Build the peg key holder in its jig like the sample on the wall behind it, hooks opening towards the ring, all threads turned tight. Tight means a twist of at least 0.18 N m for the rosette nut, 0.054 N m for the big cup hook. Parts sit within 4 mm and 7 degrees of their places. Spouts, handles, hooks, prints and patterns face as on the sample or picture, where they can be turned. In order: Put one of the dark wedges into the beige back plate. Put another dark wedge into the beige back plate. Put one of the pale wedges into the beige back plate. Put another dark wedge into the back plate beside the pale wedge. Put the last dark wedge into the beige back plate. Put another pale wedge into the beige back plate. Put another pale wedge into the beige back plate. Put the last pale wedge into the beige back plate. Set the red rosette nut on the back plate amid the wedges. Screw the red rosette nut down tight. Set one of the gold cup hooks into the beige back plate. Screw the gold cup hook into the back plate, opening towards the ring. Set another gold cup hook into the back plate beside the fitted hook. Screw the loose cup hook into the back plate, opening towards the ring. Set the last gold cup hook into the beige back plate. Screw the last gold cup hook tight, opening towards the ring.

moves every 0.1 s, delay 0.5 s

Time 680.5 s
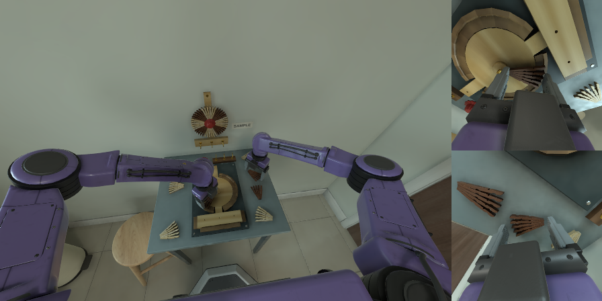C547 R539659362500600499424500566084e599581308 L483655325502600502440503420071e412563295

R500500500500500500490
R500496500500500500490 L500497500
R500491500 L500493500
R498482498 L500487500e497495498
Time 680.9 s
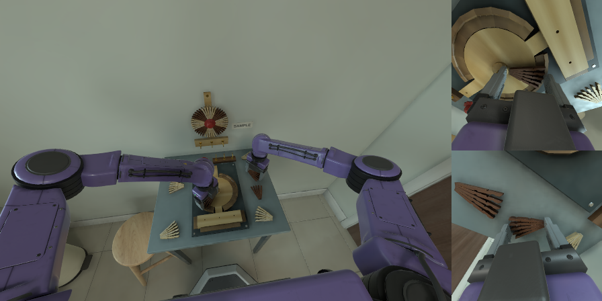C547 R539660362500600499424500566071e598582308 L483656325502600502440503420079e413564295

R495476494 L499483499e495494497
R485473485501499500500 L493482493500502500500
R474474474501498500500e500490501 L484483485499505500500
R460481461501497501500e496492503 L469488473499510500500
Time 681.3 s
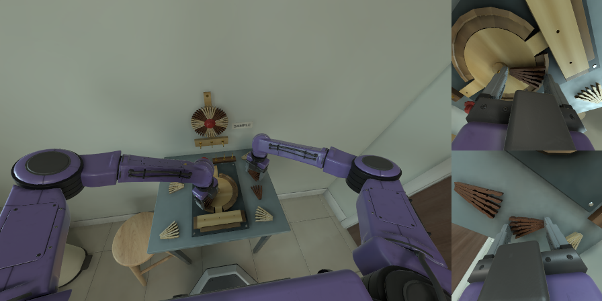C547 R539660362500600499424500566071e598581308 L483656325502600503440503420077e413563295

R450487451500497501500e490496506 L455493461499515501507
R444494444500497501500e484498509 L443498450499519501500
R441497441500497501500 L437500444499521502500
R445500444501497502500 L437503443498522502500
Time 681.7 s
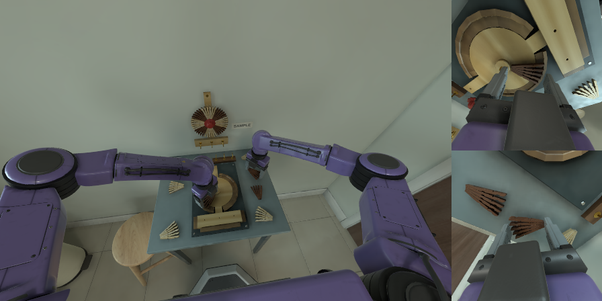C547 R537654360500600500424500565071e599578308 L483652325502600503440503420077e411561294

R451501450501497502500 L441506446498520502500e446511440
R464505462 L452510455498517501500
R476507475500498501500 L465513466499513501500
R487509486 L479513479499508501500
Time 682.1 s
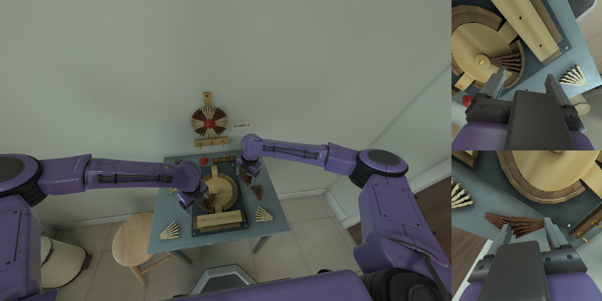C547 R523649347499600501422499563071e597576309 L471649315502600502429503429084e398559286

R494509494 L490512490
hold
R500503500 L499504499
hold
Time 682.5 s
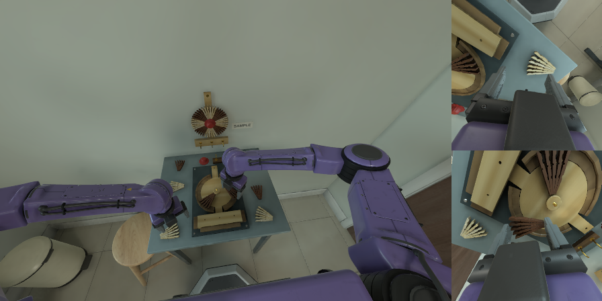C547 R507649330497600502421497561071e589576313 L452650298501600501416501446084e381561268

hold
hold
hold
hold
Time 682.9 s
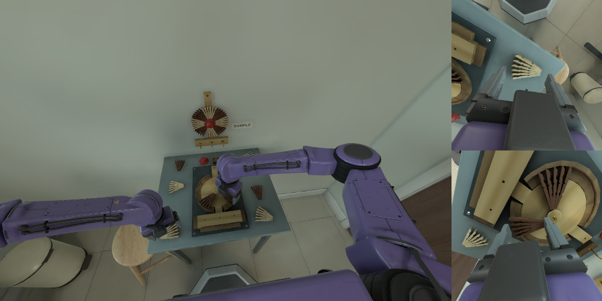C547 R504652327497600502420496560071e586577314 L447654293500600500412500453084e377564262

hold
R500500500
hold
hold
R499502499 L500502500
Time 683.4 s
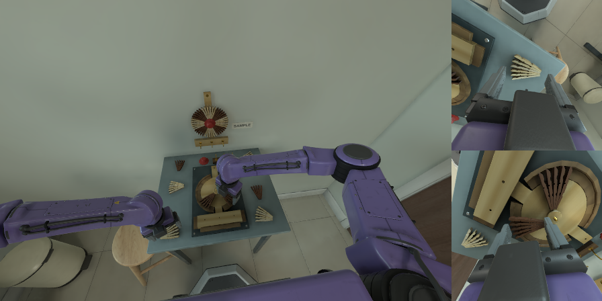C547 R504652327497600502420496560071e586577314 L447654293500600500412500453084e377564262

R498504499500501500500e499505500 L500504500
R496506500e495506501 L500508500
R495507502e495507501 L500511500
R496508503 L500512500
R497508503 L501512499
R498507502 L501511499
R498505500 L501509499
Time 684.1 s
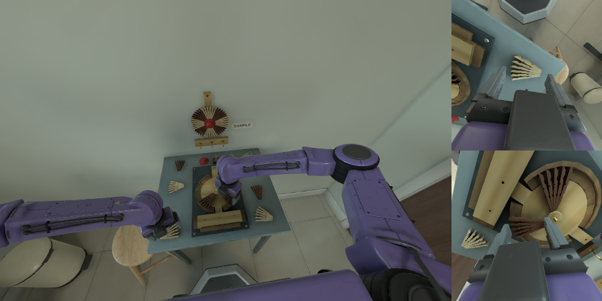C547 R504653327497600502420496560071e586577314 L447655293500600500412500453084e377565262

R499503500
R500503500500500500510 L500502500500500500460
R500502500500500500506 L500501500500500500460
R500500500 L500500500500500500460
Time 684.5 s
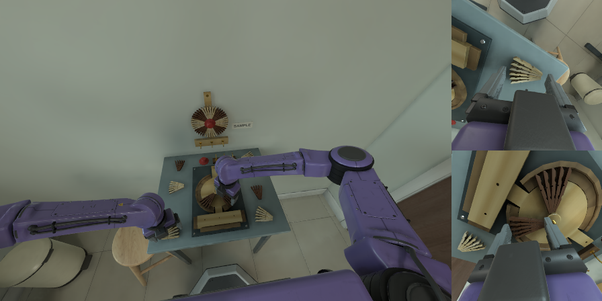C547 R502655327497600502421496561071e585579314 L447658293500600500412500452084e378566263

L500500500500500500490
R500499500 L500499500500500500490
R500496500 L500495500500500500490
R500493500 L500490500
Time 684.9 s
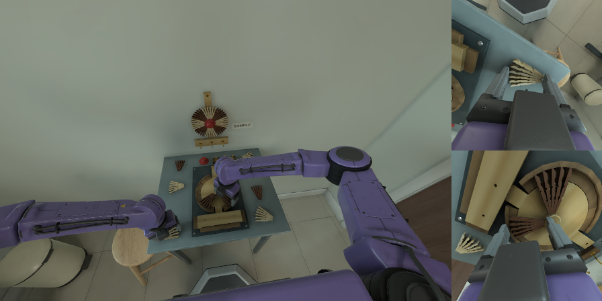C547 R502656328497600502421496561081e584580314 L447660293500600500412500453072e378567264

R500487500 L501483501
R502483500500501500500 L503477505500498500500
R512482502500506500500e511489497 L510474514500492500500
R525484505499514500500e523490492 L518474525499485500500e514485520
R546489510498526499500e538492485 L529480539499477500500
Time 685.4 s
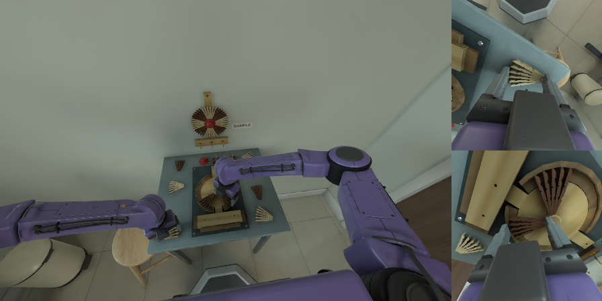C547 R502656328497600502420496560077e584580314 L447660293500600500412500453072e378567264

R564494515498536499507e550492477 L538487550499470500500
R577500517498543499500e555494470 L546494561499464500500
R580505518498545499500e554496466 L551497568499460500500
R569509515498540499500 L554499572500457500500
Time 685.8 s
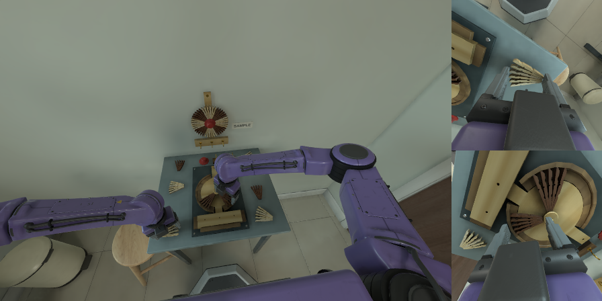C547 R503652328497600502421496562077e585577314 L448654294500600500413500450072e378563264

R554513511499531499500 L555499573500456500500
R533513507499519499500 L554499572500456500500e569505538
R517512504 L551500568500459500500e567511531
R506508501 L545501560500464500500
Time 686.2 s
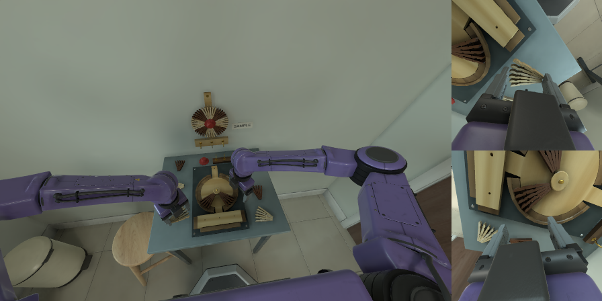C547 R520649332498600501446498584084e599574308 L458649308500600498431499428072e389559277

L538501551500469500500
L527504537501477500500
L517507524501485500500
L508509513
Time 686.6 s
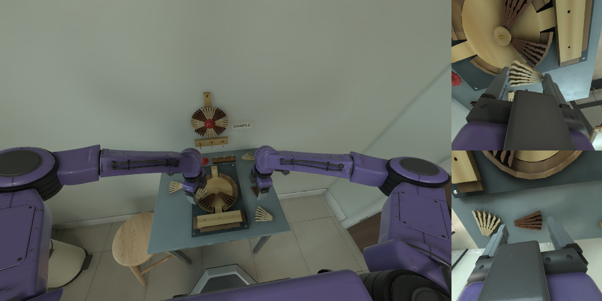C547 R538652336499600500481500598084e611574300 L474649331500600497472497404072e409558293

L502509506
hold
L499503501
hold
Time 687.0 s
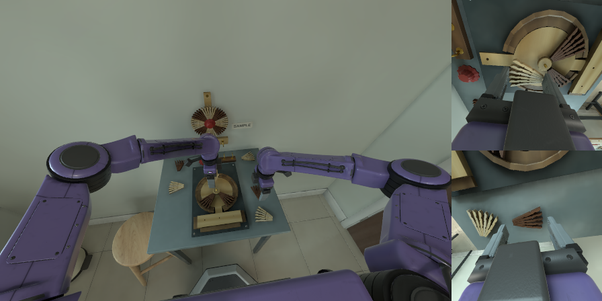C547 R540654336499600500484500599084e611575299 L487649348501600496507496400072e428563299

hold
R500502500 L501502499
R500504500 L502504498
R500508500500501500500 L503507497500499500500
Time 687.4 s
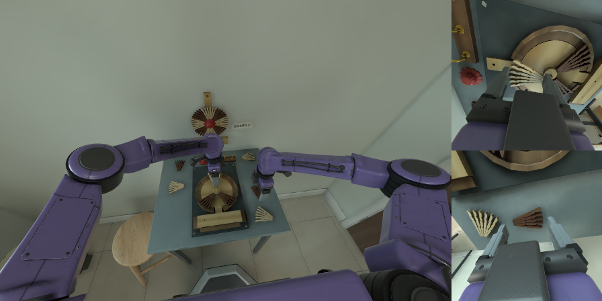C547 R540654336499600500484500599084e611575299 L490652351501600497514496401072e432565300

R500510500 L502508495
R500512500 L502508495
R500513499 L501508495
R500511499 L500506497
R500509500 L500505498
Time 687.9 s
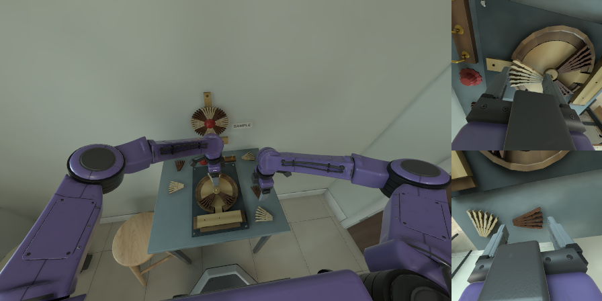C547 R540655336499600500484500599084e611575299 L490653351501600497514497401072e432565300

L500503499
R499502500500500500460 L500502499500500500510
R499500500500500500460 L500500499500500500505
R499500499500500500460
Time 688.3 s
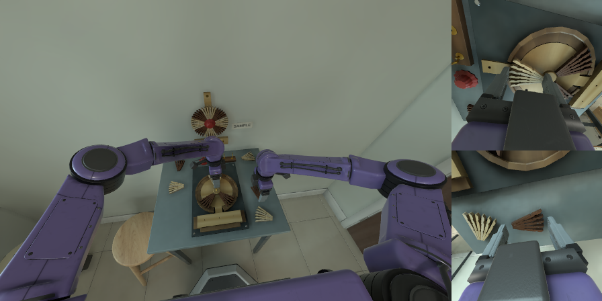C547 R540658336499600500485500599084e611576300 L490655350501600497515497401072e433566300

R500500500500500500490 L500500499
R500499500500500500490 L500499500
R500495500500500500490 L500497500
R500490500 L500493500
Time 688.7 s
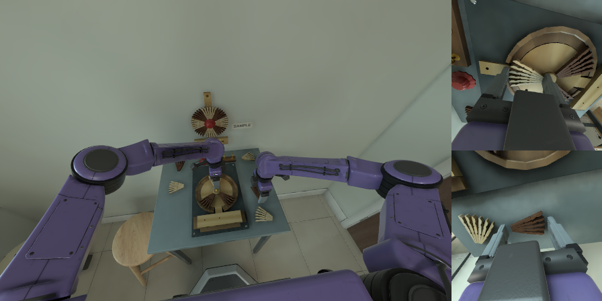C547 R540661336499600500485500599073e610577300 L490656349501600497515497401077e433566300

R497483500500502500500 L500487500e497497500
R492477502500505500500 L499483500
R476474507500514500500e485490513 L492482503
R458474514499524500500e469490524 L483483508500501500500
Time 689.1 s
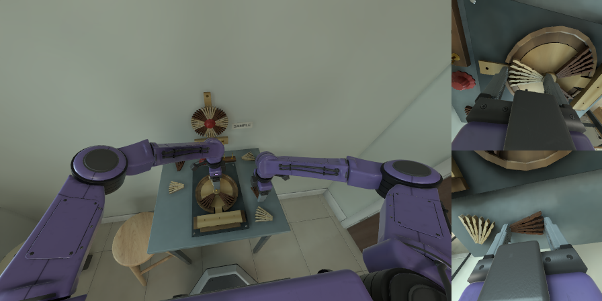C547 R540661336499600500485500599071e610577300 L490656349501600497515497401077e433566300

R439480520498535500500e451492534 L467488517
R426487524498542501500 L453493524501501500507
R422494524498544501500 L438498531501501500500
R426499522499543501500e431496527 L429500535
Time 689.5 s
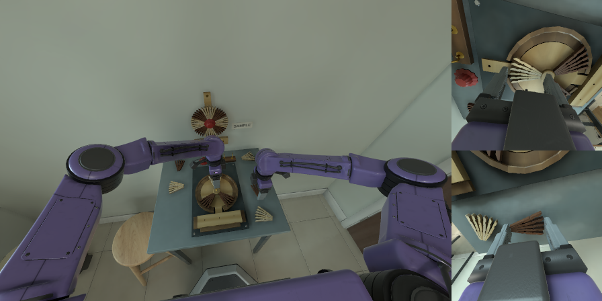C547 R539655337499600500488500599071e610575300 L490652349501600497515497401077e432565300

R442504517499534501500e444500518 L424500538501502501500
R460507512500524501500e460504511 L423500538502502501500
R478509507500513501500e476505506 L427502536
R490508504e489505503 L434506533
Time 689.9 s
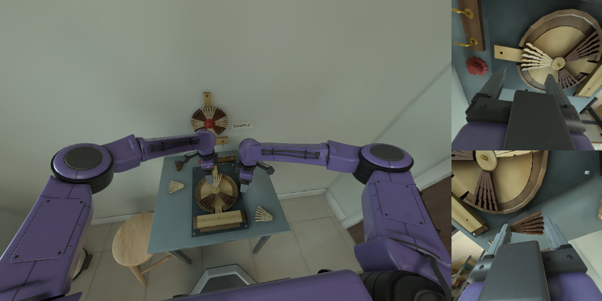C547 R520649343499600498524502597071e597572309 L480649355501600497514497401084e427564299

R497506501 L447510526
L462513519501501500500
L478513511
L490511506
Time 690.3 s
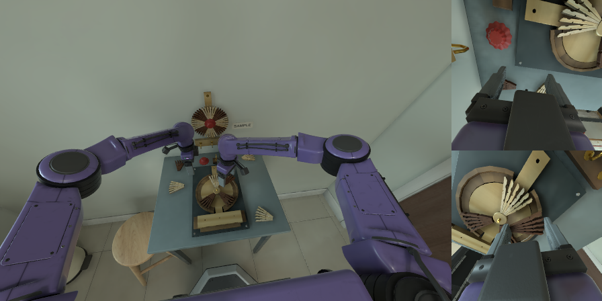C547 R503650348498600497557503582071e578571316 L457649366501600498512498401084e419566297

R501500500 L497507502501500501500
hold
hold
hold
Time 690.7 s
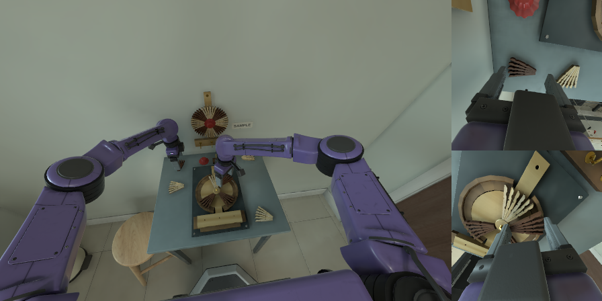C547 R501652348497600497560504580071e575572317 L440652374501600499511499401084e418572297

hold
R499502499 L500502500
R499504498 L500504500
R498507497 L500508500500499500500
